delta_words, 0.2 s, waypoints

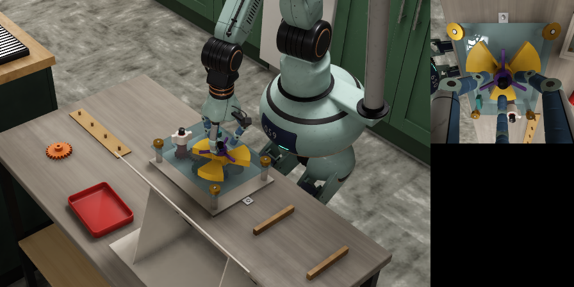R 32 999 1255, 1 100 1, -98 1 -18, 47, tips 0 -32 146, 27 16 147, -27 16 147. Base. Camera 1115, 1 63 78, 100 -2 0

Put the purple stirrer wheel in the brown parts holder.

R left 1 down 12 near 1 tipaway 0 open 1t500500500i500500500m500500500 B500500500
